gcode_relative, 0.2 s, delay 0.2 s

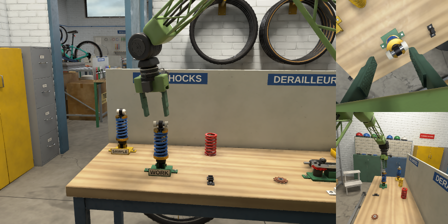R 815 176 217, -3 -16 -99, -90 -42 10, 68. Base. Camera 86 773 429, 73 -65 -21, -67 -75 0

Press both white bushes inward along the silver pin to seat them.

G91 G1 X-4.8 Y-2.5 Z-3.5 A3.0 B-0.3 C5.1 S67.7
